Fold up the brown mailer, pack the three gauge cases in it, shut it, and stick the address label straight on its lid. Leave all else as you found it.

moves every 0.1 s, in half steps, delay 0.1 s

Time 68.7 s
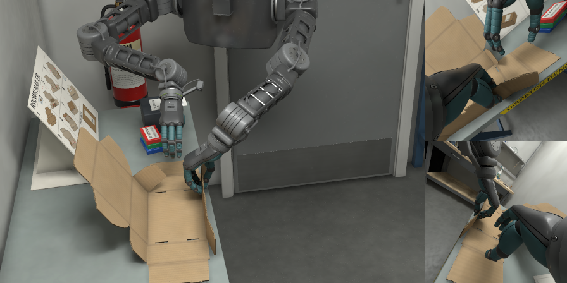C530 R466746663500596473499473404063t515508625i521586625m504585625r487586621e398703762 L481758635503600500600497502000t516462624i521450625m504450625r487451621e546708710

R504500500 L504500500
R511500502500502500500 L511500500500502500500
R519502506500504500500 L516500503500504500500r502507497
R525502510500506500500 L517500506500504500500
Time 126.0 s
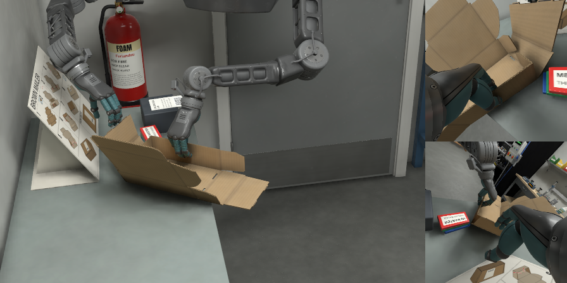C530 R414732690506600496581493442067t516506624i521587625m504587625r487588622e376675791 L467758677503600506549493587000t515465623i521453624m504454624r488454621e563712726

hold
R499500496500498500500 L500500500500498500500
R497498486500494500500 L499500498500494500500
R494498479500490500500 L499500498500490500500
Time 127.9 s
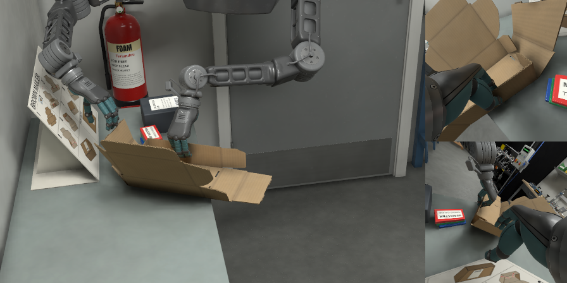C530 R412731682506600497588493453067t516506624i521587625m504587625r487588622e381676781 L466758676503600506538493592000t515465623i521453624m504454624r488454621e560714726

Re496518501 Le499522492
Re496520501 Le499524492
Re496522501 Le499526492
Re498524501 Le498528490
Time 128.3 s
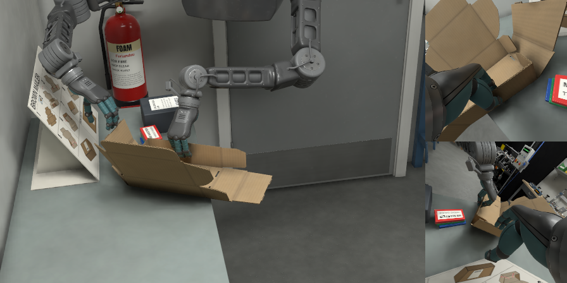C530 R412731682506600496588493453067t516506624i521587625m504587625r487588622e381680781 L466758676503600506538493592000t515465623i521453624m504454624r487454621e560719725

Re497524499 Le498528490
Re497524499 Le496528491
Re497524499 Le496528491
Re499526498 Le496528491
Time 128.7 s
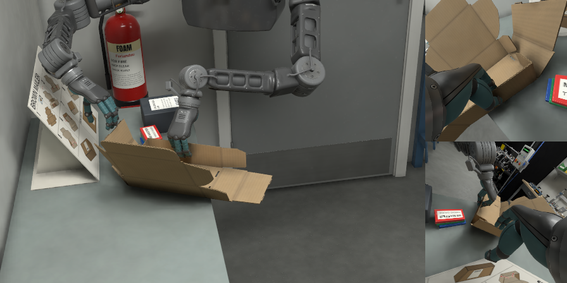C530 R412731682506600497588493453067t516506624i521587625m504587625r487588622e380686781 L466758676503600506538493592000t515465623i521453624m504454624r487454621e560725723

Re499524498 Le495526491
Re499520498 Le495522493
R500500500e499516498 L500502500e497518493
Re501514497 Lt505463481e498514494
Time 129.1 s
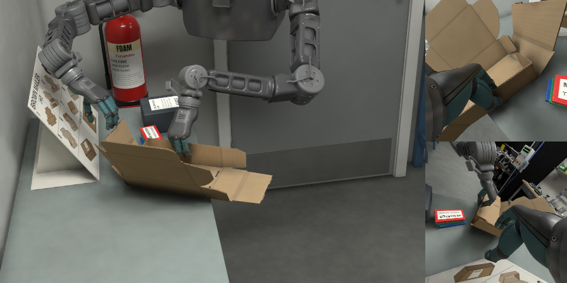C530 R412731682506600496588493453067t516506624i521587625m504587625r487588622e380691781 L466758676503600506537493592000t515465623i521453624m504454624r487454621e559731721

hold
Re501506497 Le497506499
hold
hold
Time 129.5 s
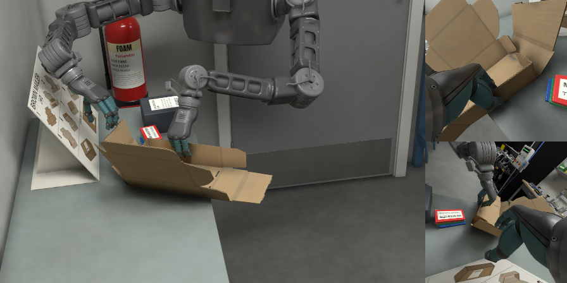C530 R412731682506600497588493453067t516506624i521587625m504587625r487588622e380693781 L466758676503600506537493592000t515465623i521453624m504454624r487454621e559733720

hold
hold
L500498500t503472488i497519490m501510494
R500502500 L500492500t501490497i499507497m501503498r500501500
L499482498t500501500i500499500m500499500r500499500
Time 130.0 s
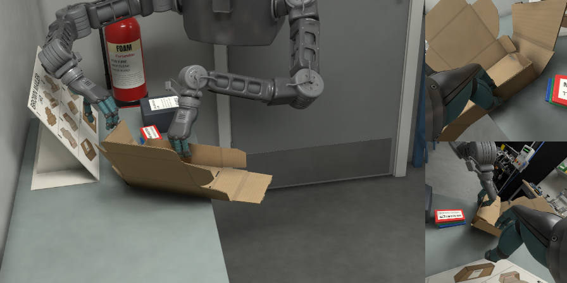C530 R412731682506600497588493453067t516506624i521587625m504587625r487588622e380693781 L466758676503600506537493592000t515465623i521453624m504454624r487454621e559733720

L499472498t500503500i500497501m499497500r500496500
L501450497t500504500i500496501m499495500r499495500
L504434494501500502500t500515500i500479501m499475503r499478501
L517438472504498509500t500520500i500475500m500476501r499474501
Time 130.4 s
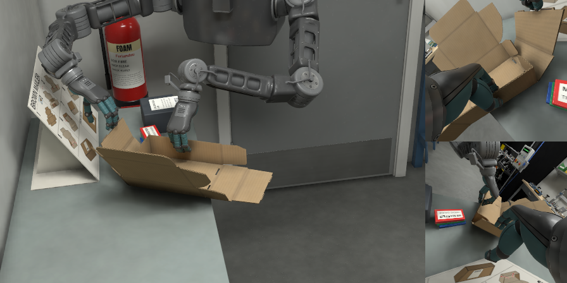C530 R412731682506600497588493453066t516506624i521587625m504587625r487588622e380693781 L466753676503600506537493592003t515468624i521451625m504451624r487452621e558730718

L532452449506498515500t500514501m500484500r500480500
L550470423507496523500t500502500i500490499m500492499r501490499
L560482405507496529500
L566488398508496531500r501498500
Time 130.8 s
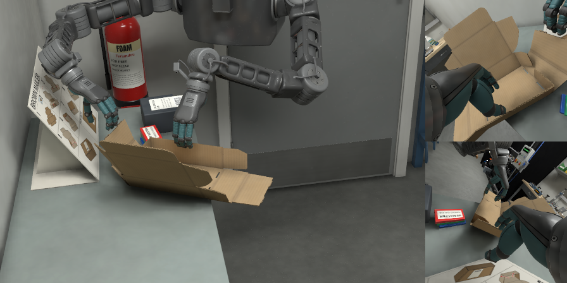C530 R412731682506600497588493453067t516506624i521587625m504587625r487588622e380693781 L472740666491599509537494593045t515486625i521426625m504427625r486425622e563728716

L566488398508494531500
L564488399508494531500
L563490399508494531500e524488495
L556500406512494532500
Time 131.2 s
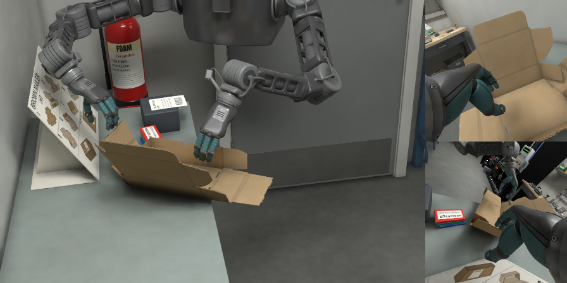C530 R412731683506600497588493453067t516506624i521587625m504587625r487588622e380693781 L484737647471595514535497594044t515483624i521424625m503424625r487423621e571728717

L549510415519494533500
R500500500 L532530432530494534500
L518550451541492534500
L504568471540492532500
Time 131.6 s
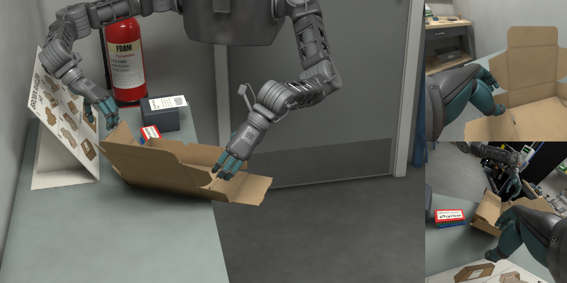C530 R412731682506600497588493453067t516506624i521587625m504587625r487588622e380693781 L496739626445579526532491594044t515483624i521424625m503424625r487423621e570723714

L496582484537492529500
L492574495527494522500
L494538500512496510500
hold
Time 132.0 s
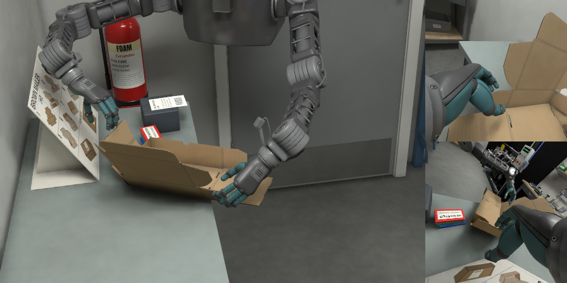C530 R412731683506600497588493453067t516506624i521587625m504587625r487588622e380693781 L495753622428556541531473591044t515483624i521424625m503424625r487423621e559718712

hold
L502500499
L492502501502500499500t500495500i500504500m501505500r500505500
L474504505503500501500
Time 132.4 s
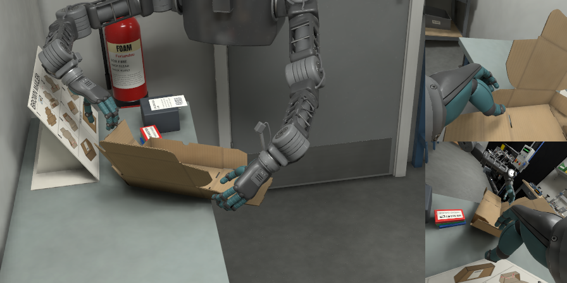C530 R412731682506600497588493453067t516506624i521587625m504587625r487588622e380693781 L495754622427555541531472591044t515483624i521424625m503424625r487423621e559718712

L460506509503502501500t500495500i500504500m500505500r500505500
L459510511504502500500t500496500i500504500m500505500r500505500
L459506511504502500500i500504500m500505500r500505500
L461506510503502501500t499497500i500504500m500505500r500505500
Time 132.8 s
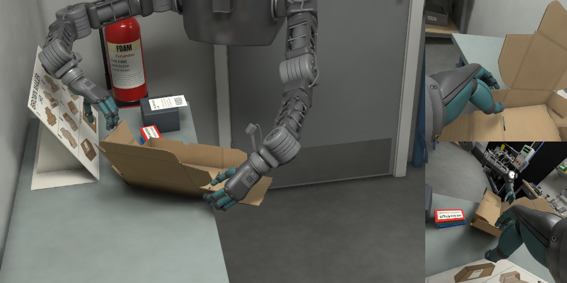C530 R412731683506600497588493453067t516506624i521587625m504587625r487588622e380693781 L488755624427553543532470590033t516477624i521429625m504430625r487430621e554716712

L469504508503500501500t499496500i500504500m500505500r500505500
L482502503503500501500t500496500i500504500m500505500r500505500
L494502500t500496500i500504500m500505500r500505500
Lt500496500i500504500m500505500r500505500
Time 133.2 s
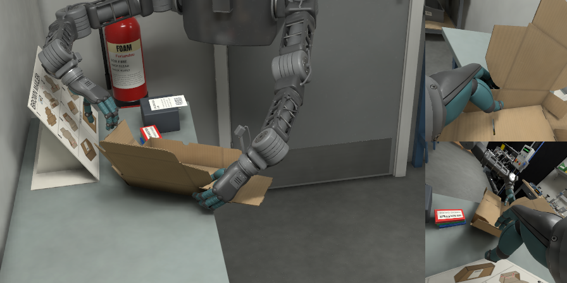C530 R412731683506600497588493453067t516506624i521587625m504587625r487588622e380693781 L481757626427551545533468589023t515473624i521435625m504437625r487436622e549711711

Lt500496500i500504500m500505500r500505500
Lt500496500i500504500m500505500r500505500
Lt500496500i500504500m500505500r500505500
L500500500t500496500i500504500m500505500r500505500
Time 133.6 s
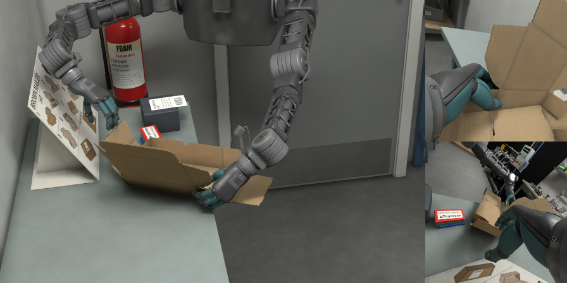C530 R412731683506600497588493453067t516506624i521587625m504587625r487588622e380693781 L481756626427551545533468589012t515468624i521440625m504443625r487443622e548710711

Lt500496500i500505500m500505500r500505500
L501500502498500501500t500495500i500505500m500503500
L501500504493500503500t500495500i500505500
L506502511485500506500t500499500r500502500
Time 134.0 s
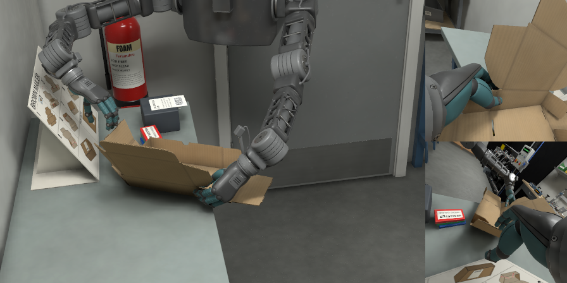C530 R412731682506600497588493453067t516506624i521587625m504587625r487588622e380693781 L481756626427552545533469589002t515464624i521445626m504449626r487449622e549713712

L508502516478500508500t501486495i499508497m500505498r500504500
L508504522475500512500t503471486i498517492m501509495
L508504522473500512500t505460477i498524487m501512493
L508504521473500512500t504463478i498525486
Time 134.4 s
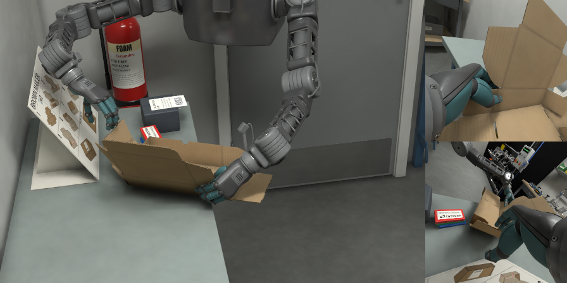C530 R412731682506600497588493453067t516506624i521587625m504587625r487588622e380693781 L482756628425554538534482592000t516461624i521446626m504451625r487452622e558730718

L508504521473500512500i499527485m500512493e532552535
L508506522472500511500t502465479
L508508522476500509500
hold
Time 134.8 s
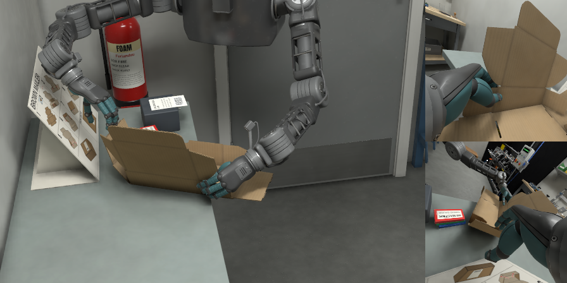C530 R412731682506600497588493453067t516506624i521587625m504587625r487588622e380693781 L483756632420554525534508594000t518458623i521445626m506451625r487453622e565742726

hold
Lt500466480
L501508504
L501508504496500501500
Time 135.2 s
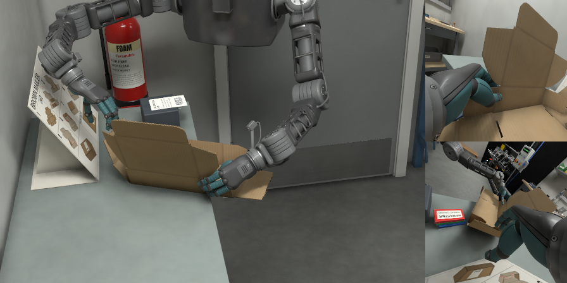C530 R412731682506600496588493453067t516506624i521587625m504587625r487588622e380693781 L484756633419554522534514593000t519458623i521445626m506451625r487453622e566744728

L498508501488500507500
L496506500481498512500
L495504498480498514500
L492502497478498515500t498466481i498528485
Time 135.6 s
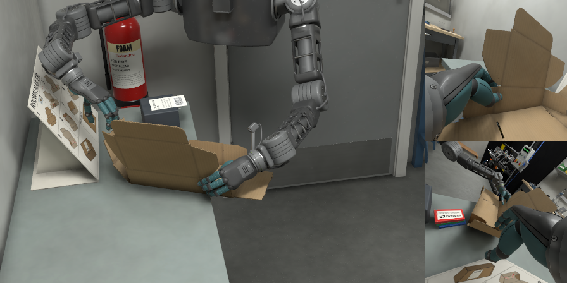C530 R412731682506600497588493453067t516506624i521587625m504587625r487588622e380693781 L484756633417552519533520592000t519458623i521445626m506452624r487453622e565746730

L492502495477498513500
L492502495477498513500
L494502496478498515500
L496504500482498513500
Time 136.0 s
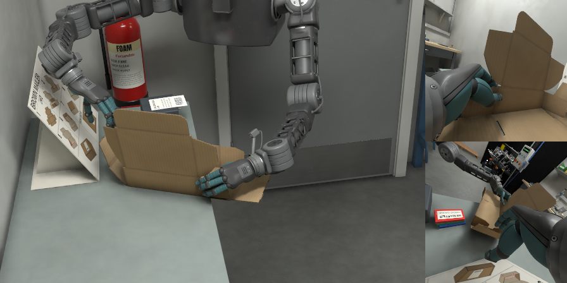C530 R412731682506600497588493453067t516506624i521587625m504587625r487588622e380693781 L482755632411545508529540587000t519458623i521445626m506452624r487453622e561749733

L497508503
L500510506494500502500
L502514510498500501500t497466480i498529484m499511494
L502518512
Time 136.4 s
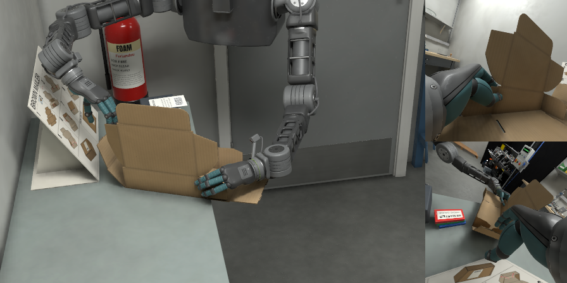C530 R412731682506600497588493453067t516506624i521587625m504587625r487588622e380693781 L482755632409541504526550583000t519458623i521445626m506452624r487453622e558750735

L503522514e508508510
L503524514t496468482e511506507
hold
hold
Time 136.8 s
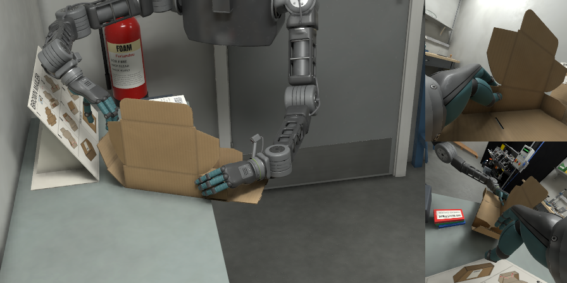C530 R412731682506600496588493453067t516506624i521587625m504587625r487588622e380693781 L482756633408540503525550583000t519456622i521443626m504450625r487453622e560752736

R497500510500522500500 L500518504506500498500t495470483i497531483m501514492
R493500515500546500500 L497516499509500496500
R489500521500554500500 L497512497511500494500
R489498517500552500500 L497508493509502495500
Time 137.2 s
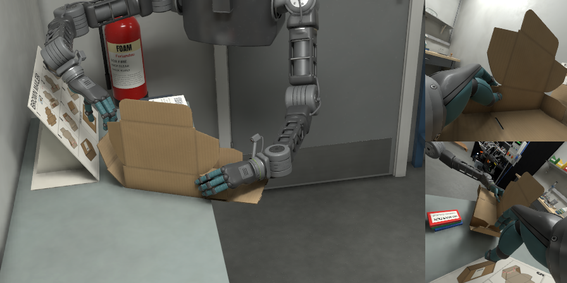C530 R411731683505600496579493439067t516506624i521587625m504587625r487588622e376693786 L482756633409540504525548584000t519456623i522443626m504451625r487453622e560751735

R492504512500546500500 L496506491509502496500t494470482
R491512510497538499500e485488534 L496504489509500496500
R492524507497526499500 L496502491507500497500
R493532503497514499500 L497500493506500498500
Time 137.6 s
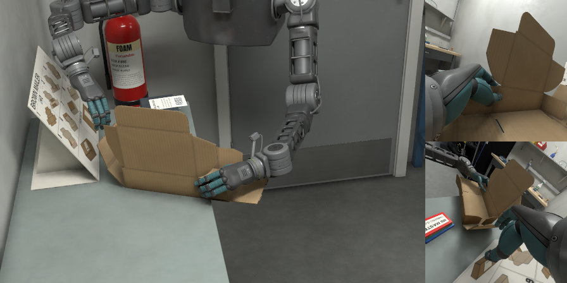C530 R409732686504600494556493417067t516506624i521587625m504587625r487588622e372691795 L481756631410542508527542587000t519457623i522444626m504452625r487453622e561748732

R494538500497508499500 L498500494t493469482m502511493
R494536500497506497500
R496522501497504499500
hold
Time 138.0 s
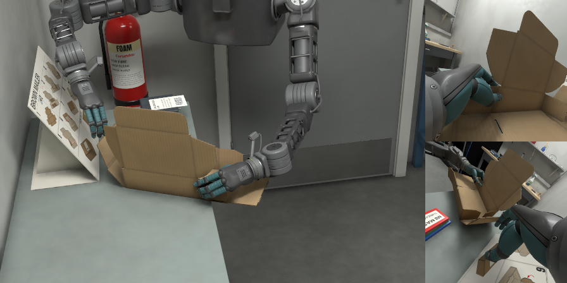C530 R408740686505599491546490412067t516506624i521587625m504587625r487588622e371693798 L481756630410543509527539588000t518458623i522444626m502452625r487453622e560747731

hold
hold
hold
L499502498506500498500t493469482m503512492
R504500499 L498504494509500496500
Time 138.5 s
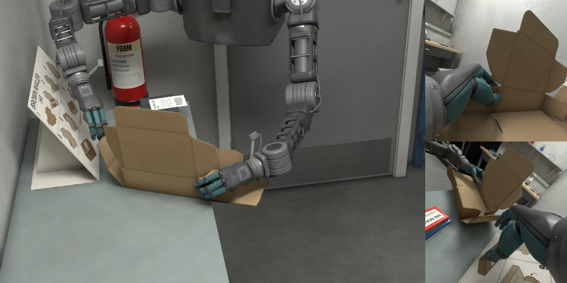C530 R407741686504599491545490411067t516506624i521587625m504587625r487588622e371693798 L481756630410543509527539588000t518458623i522444626m502452625r487453622e560747731

R516500492497498499500 L497504493511500496500
R529500487497496499500 L498504494511500496500
R539500485497492497500 L499506496511500496500
R545500483495488498500 L499506496509500496500
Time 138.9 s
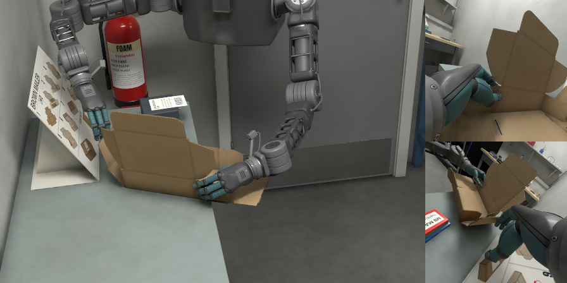C530 R410740685505599490546488412067t516506624i521587625m504587625r487588622e371694797 L481756629411544512528532591000t518458623i522444626m504452625r487453622e561745729

R546502480494482496500
R546500480493476494500
R544498479491468493500e515516473
R544496479488464490500e519520465
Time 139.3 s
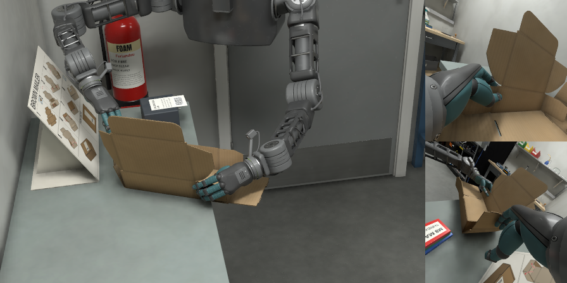C530 R421740681510599486557483419067t516506624i521587625m504587625r487588622e374696791 L480756628412545514529526592000t518458623i522444626m504452625r487453622e561743728

R544496479486460486500i501500500
R540500481485458484500
R523502487489472489500
R509502496
